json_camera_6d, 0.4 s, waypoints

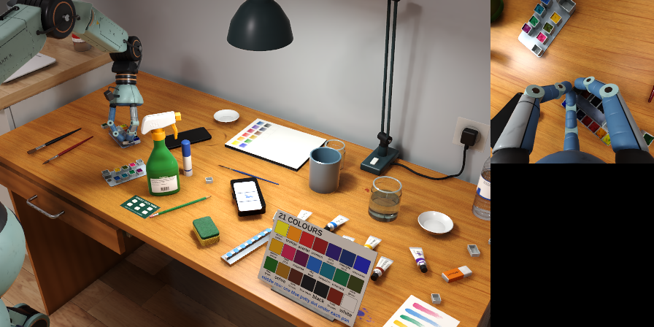R -343 -78 1619, 0 100 7, -65 -5 76, 8, tips 0 -9 144, 14 5 147, -12 4 146. Base. Camera 1615, -1 -83 -56
{"arm": {"position": [-0.343, -0.078, 1.619], "rotation": [-0.763, 0.046, -0.645, -0.646, -0.051, 0.761], "gripper": 0.008, "thumb": [0.000, -0.009, 0.144], "index": [0.014, 0.005, 0.147], "middle": [-0.012, 0.004, 0.146]}, "base": [0.000, 0.000, 0.000]}

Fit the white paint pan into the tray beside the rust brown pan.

{"arm": {"position": [-0.344, -0.075, 1.621], "rotation": [-0.754, 0.019, -0.656, -0.656, -0.053, 0.753], "gripper": 0.000, "thumb": [0.000, -0.009, 0.144], "index": [0.006, 0.004, 0.143], "middle": [-0.005, 0.003, 0.143]}, "base": [0.000, 0.000, 0.000]}
